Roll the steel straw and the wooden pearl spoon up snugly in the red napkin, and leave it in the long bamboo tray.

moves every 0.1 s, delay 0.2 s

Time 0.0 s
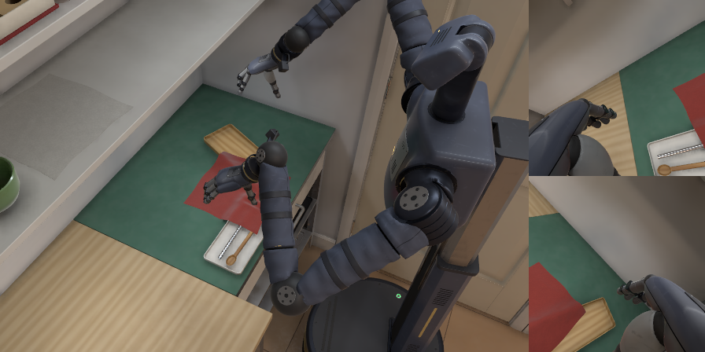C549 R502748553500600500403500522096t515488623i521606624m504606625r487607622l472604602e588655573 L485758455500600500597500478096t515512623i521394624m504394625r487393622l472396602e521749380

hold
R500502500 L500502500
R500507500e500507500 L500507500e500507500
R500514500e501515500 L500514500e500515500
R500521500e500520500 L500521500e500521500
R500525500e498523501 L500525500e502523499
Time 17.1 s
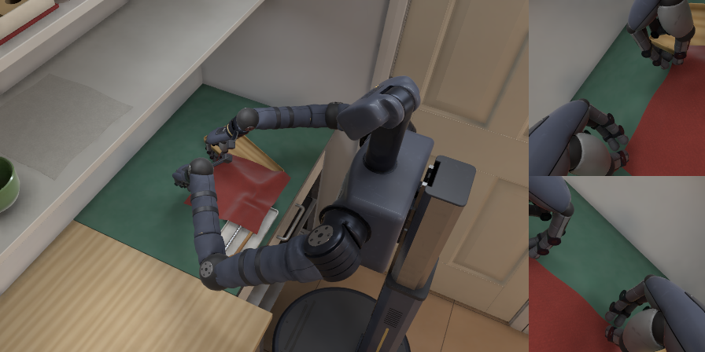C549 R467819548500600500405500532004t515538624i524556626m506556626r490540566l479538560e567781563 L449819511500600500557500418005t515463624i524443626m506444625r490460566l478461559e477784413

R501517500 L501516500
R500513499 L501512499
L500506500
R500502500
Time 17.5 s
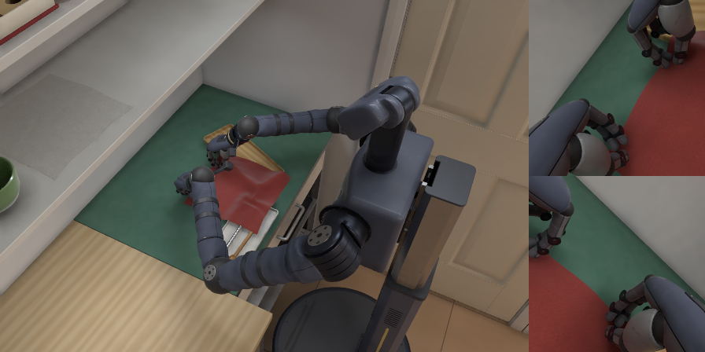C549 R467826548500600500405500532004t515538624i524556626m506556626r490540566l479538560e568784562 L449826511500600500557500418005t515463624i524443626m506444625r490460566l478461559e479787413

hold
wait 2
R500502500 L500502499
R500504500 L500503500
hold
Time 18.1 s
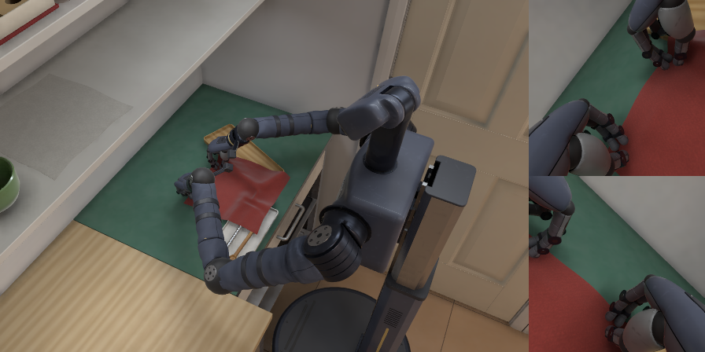C549 R467827548499600500405499532003t515538624i524556626m506556626r490540566l479538560e568784562 L449826511500600500557500418004t515463624i524444626m506444625r490460566l478461559e479787413

R500504500500500499500
Ri500501499
Lt501499500
R499504501 L498503500
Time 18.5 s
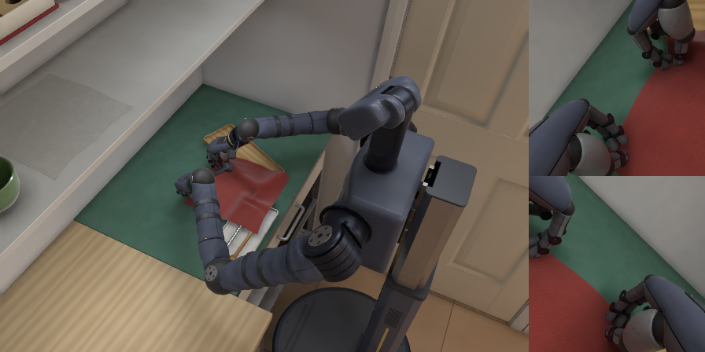C549 R467827548499600500405499532004t515537624i524556625m506556626r490540566l479538560e568784561 L449826511500600500557500418004t515463624i524444626m506444625r490460566l478461559e479787413

R493504503m500500499 L492503503
R485504506i500500501 L484503506i500500499
R478504509t501503499 L478503508
R475504510m500500501 L474503509t498497499i501500500
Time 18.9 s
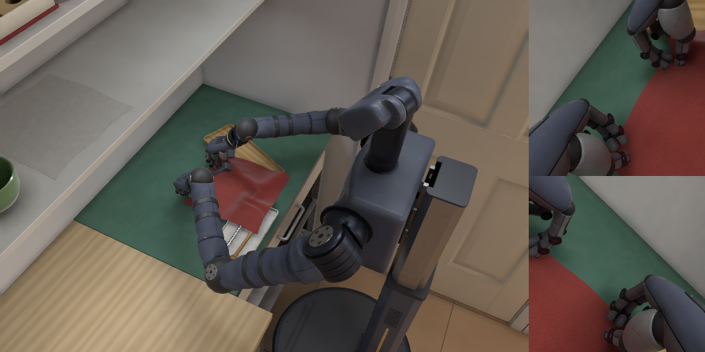C549 R465827549500600500405500532008t514533625i524557625m506556625r490540566l479538560e566784561 L447826512500600500557500418006t517465625i524444625m506444625r490460566l478461559e479786415

R475504509t501506499 L474503509t498496499i500500501
R474504510t501508498 L473503509t497495498
R474504510t501509498 L474503509
R474504510t501509498 L473503509
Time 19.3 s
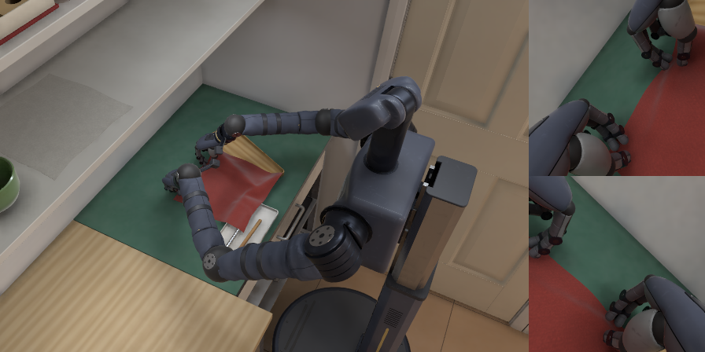C549 R454827552500600500405500532008t515533625i524556626m506556626r490540566l479538560e557782557 L436826516500600500557499418005t516464625i524444626m506444625r490460566l478461559e478781421

R475504509t501508498m500501500 L474503509t499500500
R475503509t501507498 L475502510t500502501i501497501
R477503509 L477502508i501496501
R480503508t500501499 L480503507i501496501
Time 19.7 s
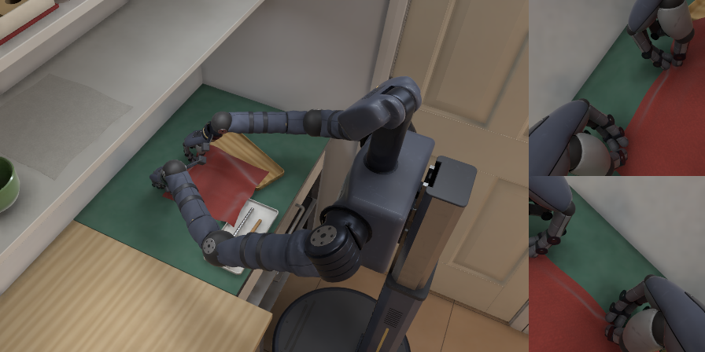C549 R444827556500600500405500532000t516540624i523554625m506555625r490540566l479538560e547779552 L426827520501600500557500418002t515462624i523446625m506444625r490460566l478461559e478775430

R488503505t499498501i501504501m500503501 L487503504i500497500
Rt499497501i501505501
Rt499497501
Rt499497501i501505501m500502501 Lt498497499i500501500
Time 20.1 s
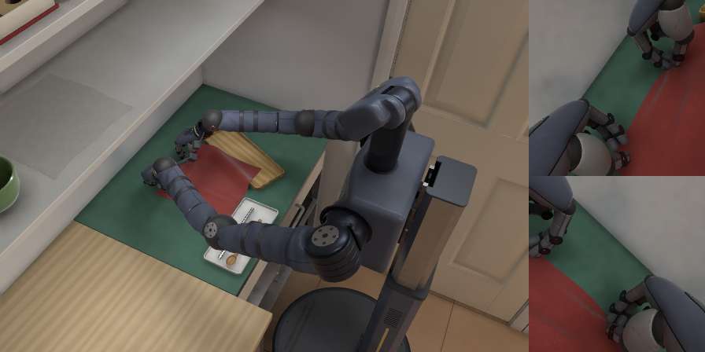C549 R439827558500600500405500532000t516540624i523554625m506556625r490540566l479538560e542777550 L421826522500600500557500418007t516465625i524442625m506444625r490460566l478461559e478771436

Rt499497501m500500501 Lt498496499
R500501500t499496501m500499500
R500494501 L498502500t497496499
R500484499 L499501500t497495498
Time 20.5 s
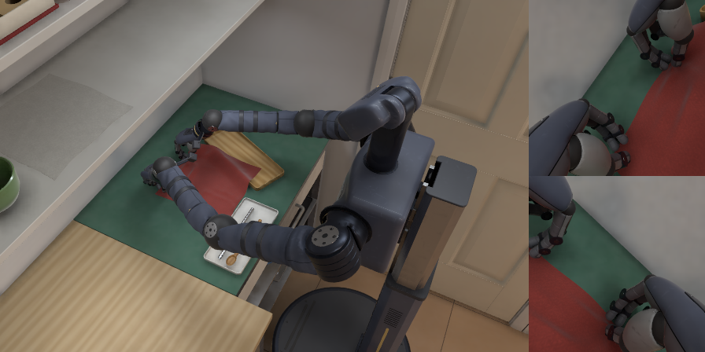C549 R439827558500600500405500532005t515538624i524558625m506557626r490540566l479538560e542777550 L420826522500600500557500418007t516465625i524443625m506444625r490460566l478461559e478771436

R505477489500496500500t499500500i500498500e506493511 L499499500
R512477477500492500500t500501500 L500497499t499498499
R519486465500488500500i499497500 L500495499t501502501
R524495457500484500500 L501495500
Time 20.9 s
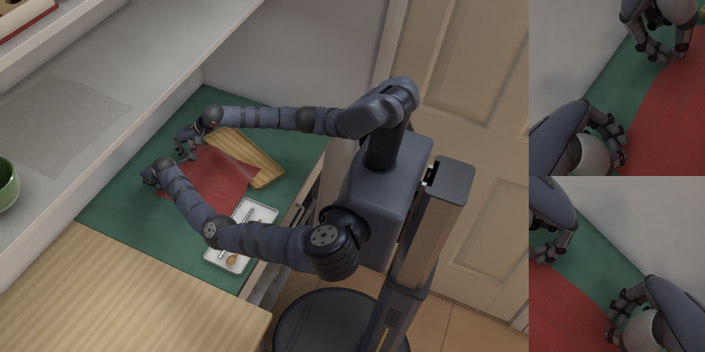C549 R441819553500600500404500526006t515536625i524558626m506556625r490540566l479538560e545775554 L420826522500600500557500418002t513460623i524444625m506444625r490460566l478461559e478771436

R526500454500483499500 L501495501
R526501453499483499500 L501496501t501501500
R525501452499483499500 L502497500
R525501452500483500500 L504497500
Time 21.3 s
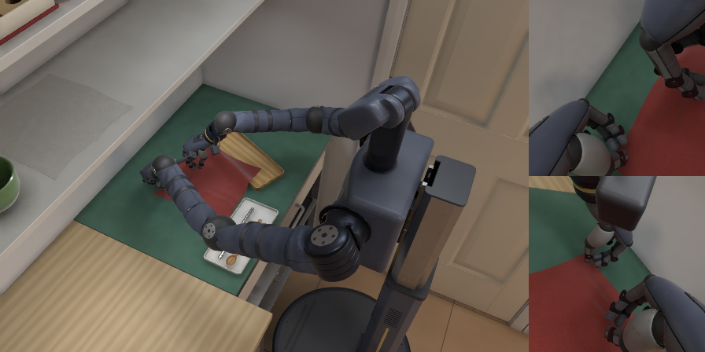C549 R452817534500600500400500502004t515537625i523556626m506556625r490540566l479538560e552780556 L420824522500600500557500418004t515462624i524444625m506444625r490460566l478461559e477771435

R526501452500483500500 L504499500
R526501453499483499500 L504500500
R525500454499483499500e502502500 L504500501
R523501456499484499500 L504500501
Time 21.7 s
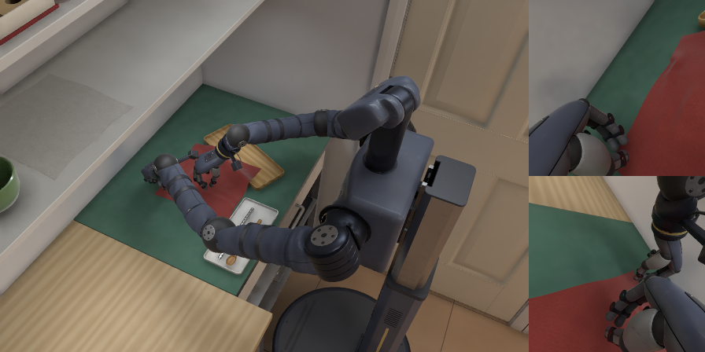C549 R464818513500600500403500477004t515537625i523556626m506556625r490540566l479538560e556783556 L422823522500600500557500418004t515463624i524444625m506444625r490460566l478461559e477772434

R518500466500487500500 L504500500
R512500477500492500500 L504500500
R506500488499496500500
R502500497
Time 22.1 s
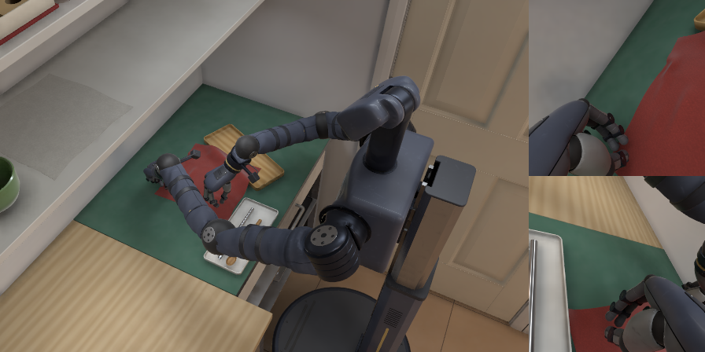C549 R472818498500600501409500459004t515537625i523556626m506556625r490540566l479538560e556784555 L424823522500600500557500418004t515463624i524444625m506444625r490460566l478461559e477773433

hold
hold
R500507500 L500502500
R500515499 L500505499
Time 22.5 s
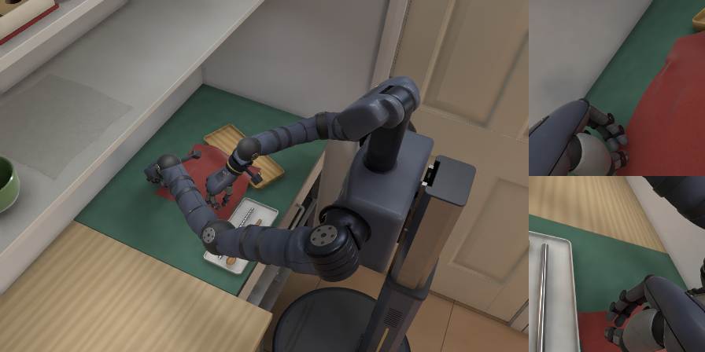C549 R472818497500600500410500457004t515537625i523556626m506556625r490540566l479538560e556784555 L424823522500600500557500418004t515463624i524444625m506444625r490460566l478461559e477773433

R500518499 L500506499
R500517500 L499506499
R500514500 L499506499
R500511500 L500506499
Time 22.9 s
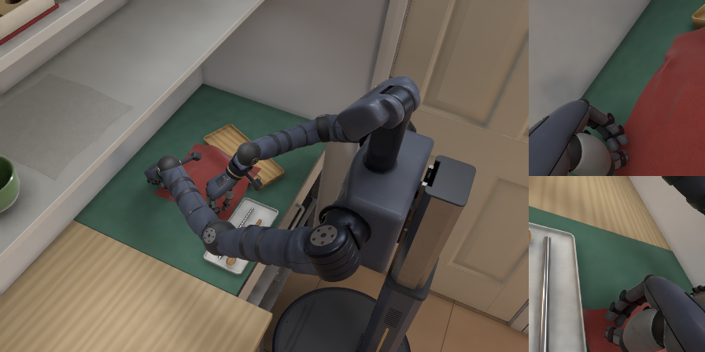C549 R472825497500600500409500458004t515537625i523556626m506556625r490540566l479538560e558787554 L424826522500600500557500418004t515463624i524444625m506444625r490460566l478461559e478773433

L500504499
hold
hold
R495504494 L495504493
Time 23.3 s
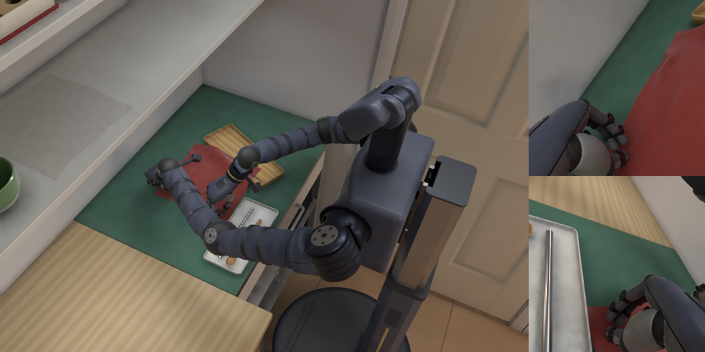C549 R472827497499600500410499457004t514537625i523556626m506556625r490540566l479538560e559788554 L424827522500600500557500418004t515463624i524444625m506444625r490460566l478461559e478774434

R490504487 L490504485
R487504481t502504499 L485504479e492500484
R484504477t504508498 L482504477t500500501
R483504476t506509498 L481504475t499500501
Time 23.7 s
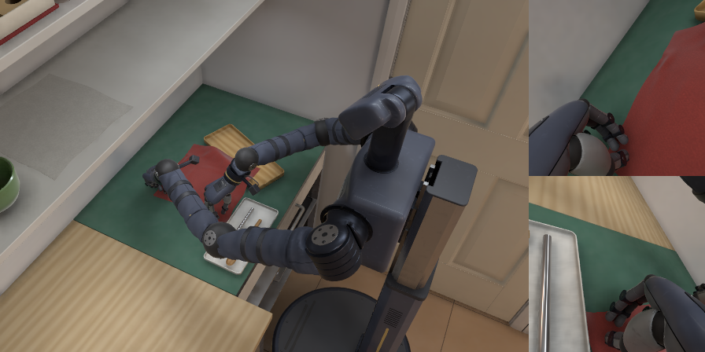C549 R469827492500600500409500458010t511531626i523556626m506556625r490540566l479538560e554788550 L421826518500600500557501418004t516462624i524443625m506444625r490460566l478461559e476774430

R484504477500500500500t506510498 L482504476i499501500
R484503478t506509498 L483504476
R484503478t506508498 L483504476t496503500
R484503477i501502500 L482504475t496504500i500501500
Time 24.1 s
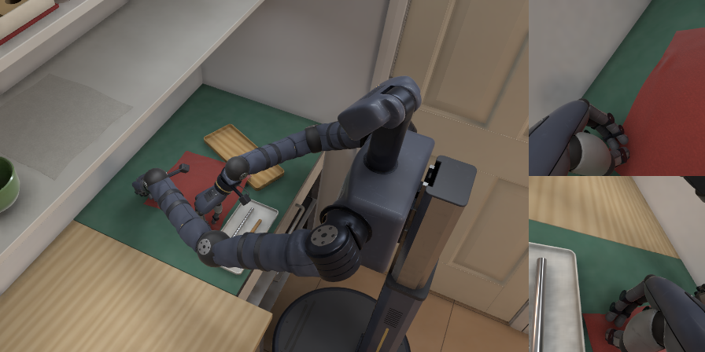C549 R462827483500600500410500457003t514537624i523555625m506556625r490540566l479538560e546789542 L414826508500600500557500418002t517460624i523443626m506444625r490460566l478461559e474774424

R485502477 L483504476
R486502480t502502499i501504501 L485504478t497503501i500501500
R488502484i501504501m500502501 L487504481
R493502490t500499500 L491504487
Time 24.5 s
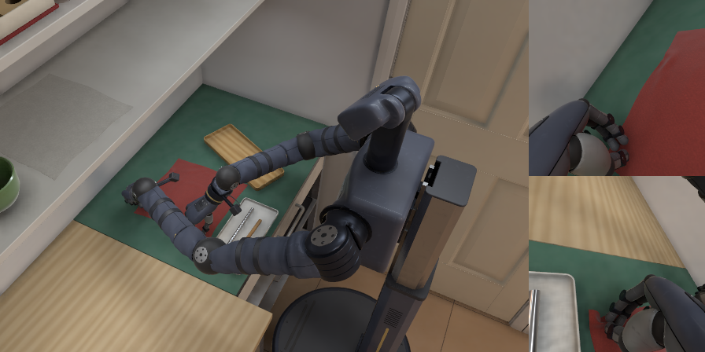C549 R456827474500600500410500457000t518541623i523554625m506555625r490540566l479538560e540789534 L408826499500600501557501418004t515463624i524444626m506444625r490460566l478461559e472774419

R497502496t499498501i501505501 Lt497503500
R499502499t497497501m501503501 Lt496504500
Rt497497501i501505502
Rt497496501
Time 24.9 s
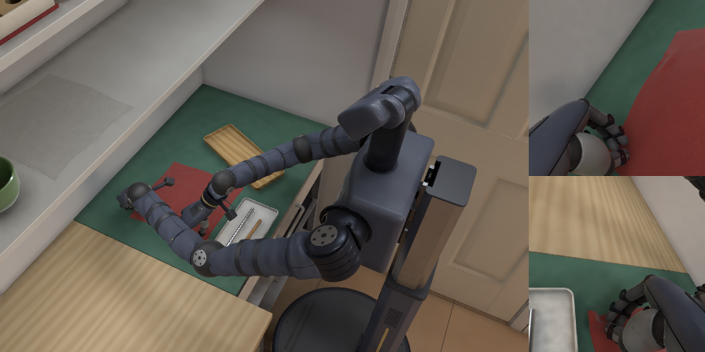C549 R454827471500600500410500457000t517540623i524556625m506555625r490540566l479538560e538788532 L406826497500600501557500418004t515462624i524444626m506444625r490460566l478461559e472774418

Rm500503501
R499501500t498492501i501509501m500507501 L498503497t498507500i500495499m500496500
R499494500t499482500i501519500m500517500 L498495497t499513500i500489499m500491500
R500486502t499473499i500527499m499525499 L500484497t499514500i500487499
R504478511t500483499i499517499m499515499 L507472497500499500500t501505500i500493500
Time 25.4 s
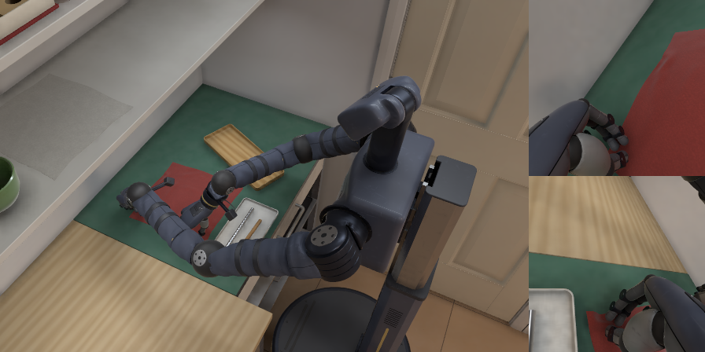C549 R454827471500600500410500457011t514535624i524560626m507561626r490540566l479538560e538788532 L406826496500600500557500418009t513466624i523442625m506442625r490460566l478461559e472773417

R508475523t501494500i499504500m500504500 L517469494500497500500t502499500i500499501
R512481534i500496500e512490528 L532479488500495500500t502496500i500502501
R513489541500501499500 L546494482499494499500
R514492545i500498500m500499500 L554501478499493499500e508518458
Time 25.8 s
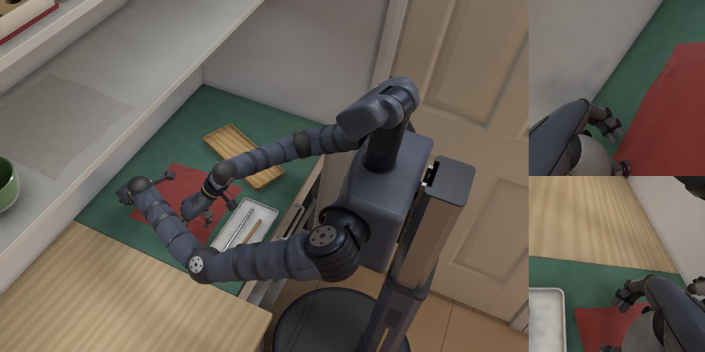C549 R456818478500600500410500457049t515515624i524580625m506578625r490540566l479538560e540785540 L411815494500600500560500420025t514474624i523433625m506435625r490460566l478461559e470775407

R515492546t500501500 L557501476500492499500e510516460
R515492547500501500500 L558501475499492498500
R515492548 L558501476499492498500
R516492548 L558501477499491499500
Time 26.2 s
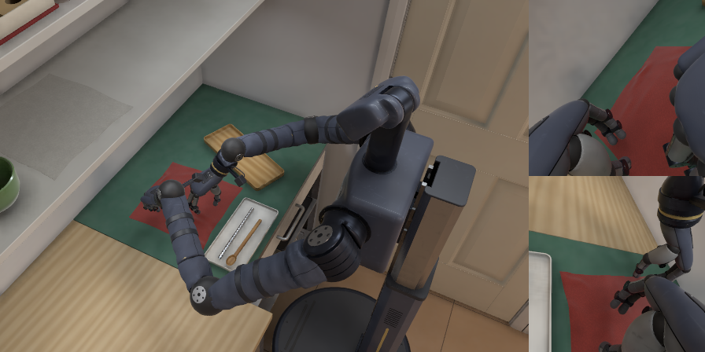C549 R463814498500600500409500458045t515517624i524577625m506577625r490540566l479538560e551782553 L434815484500600500569500427022t515472624i523435625m506435625r490460566l478461559e475782389

R515492548 L558501476499491499500
R515492547 L558502476499492498500
R515492547500501500500 L558502476499492498500e513511487
R515492546 L556501477498492499500
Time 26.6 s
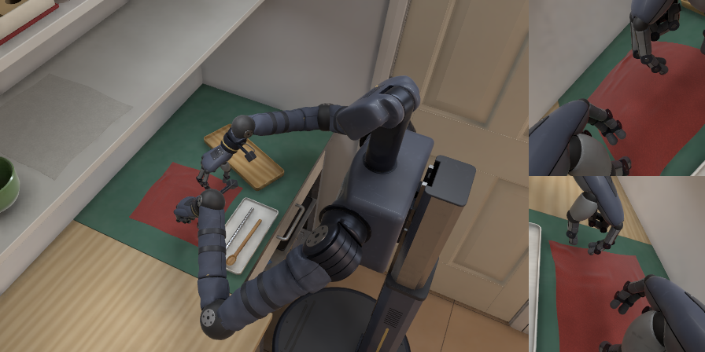C549 R469810519500600500409500459045t515517624i524576625m506577625r490540566l479538560e563778564 L460815474501600500578499437022t515472624i523435625m506435625r490460566l478461559e482789380

R514493544 L553501479498493499500
R511495535 L542501484499495498500
R508496524500501499500 L528501488499496499500
R504498512 L515501493
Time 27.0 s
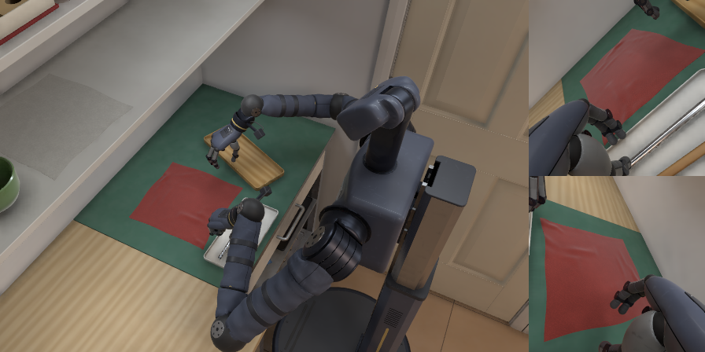C549 R475807539499600500408499460045t515517624i524576625m506577625r490540566l479538560e573774570 L484815465502600499584498446022t515472624i523435625m506435625r490460566l478461559e488794377

hold
R499500500 L501500501500500499500
R499500500 L500500501
hold
